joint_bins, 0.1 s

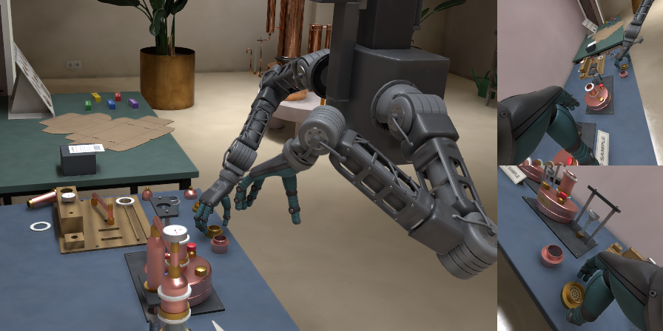R joints -16 74 -35 130 9 -39 55, 330 -267 24, 0 0 -100, 94 34 0, 64, tips 15 8 124, 24 87 125, 6 86 125, -10 40 66. L joints 4 57 16 131 89 -91 -18, 390 299 332, 0 0 -100, -58 82 0, 96, tips 15 12 123, 21 -106 124, 4 -106 125, -13 -107 122. Torso joints 348. Base. Camera 839 1360 851, -33 -88 -35, -94 33 5

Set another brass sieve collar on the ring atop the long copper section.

128 126 127 126 127 129 127 151 128 128 128 128 127 128 128 127 128 128 128 128 128 128 128 128 128 128 128 255 128 128 128 128 128 128 128 128 128 128 128 128 128 128 128 128
